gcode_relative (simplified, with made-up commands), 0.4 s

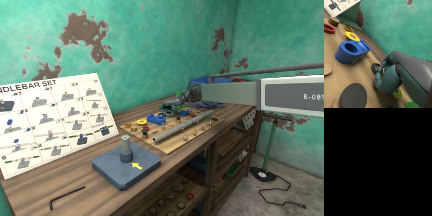R 912 -63 10, 25 18 -95, 77 56 30, 0, tips 17 39 103, 20 53 103, 6 34 79, -8 30 72, -17 31 64. Base. Camera 102 491 433, 78 -51 -36, -54 -84 2

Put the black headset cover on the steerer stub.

G91 G1 X-6.0 Y-3.4 Z0.4 A1.0 B-1.1 C0.0 S0.0
M100 (thumb) -0.9 2.1 -0.6
M100 (index) 0.5 -1.0 -0.8
M100 (middle) 0.1 0.0 -2.7
M100 (ring) 0.0 0.0 -1.2
M100 (little) 0.4 -0.3 -2.4
